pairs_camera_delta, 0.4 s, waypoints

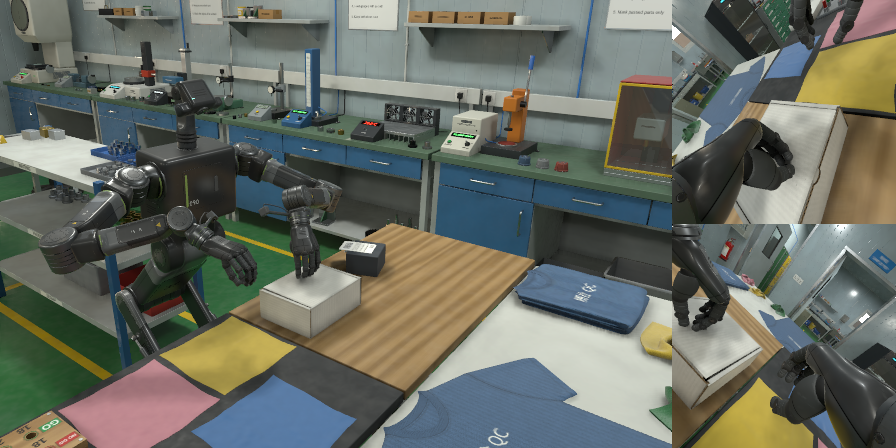R -241 146 1471, 32 92 23, 88 -20 -42, 30, tips 15 25 124, 21 69 125, 4 69 126, -13 70 121, -28 72 109. L -107 143 1640, -1 93 38, -25 -37 90, 4, tips 15 -37 125, 21 -56 125, 4 -56 125, -12 -57 122, -28 -58 109. Base. Camera 1659, 1 -93 -36

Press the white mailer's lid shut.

R: position x=-1 y=+0 z=+0 rotation rx=+0.0 ry=+0.1 rz=-0.2 grip=+1 thumb thumb_x=+0 thumb_y=+0 thumb_z=+1 index index_x=+0 index_y=+1 index_z=+0 little little_x=+0 little_y=+0 little_z=+0 | L: position x=+0 y=+6 z=+2 rotation rx=+0.8 ry=+0.0 rz=+0.0 grip=-1 thumb thumb_x=-1 thumb_y=-1 thumb_z=+0 index index_x=+0 index_y=+0 index_z=+1 middle middle_x=+0 middle_y=+0 middle_z=+0 ring ring_x=+0 ring_y=+0 ring_z=+0 little little_x=+0 little_y=+0 little_z=+0 | base forward=+0 left=+0 turn_left=+0.0
